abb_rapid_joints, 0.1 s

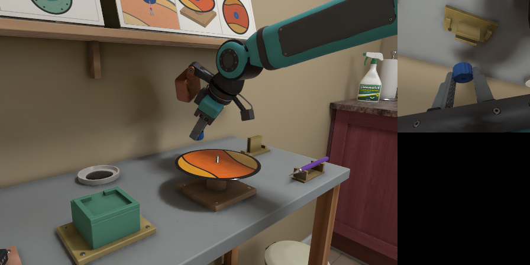R joints -20 -7 113 -2 38 -23, 669 214 85, 54 17 -82, -62 74 -25, 29. Camera 38 544 265, 86 -45 -25, -46 -89 2
MoveAbsJ [-19.8,-6.5,113.3,-1.9,38.5,-23.1], vmax, fine, tool0;
g_MoveTo 28.7;

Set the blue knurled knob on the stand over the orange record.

MoveAbsJ [-21.4,-9.8,114.6,0.8,39.8,-33.7], vmax, fine, tool0;
g_MoveTo 18.7;
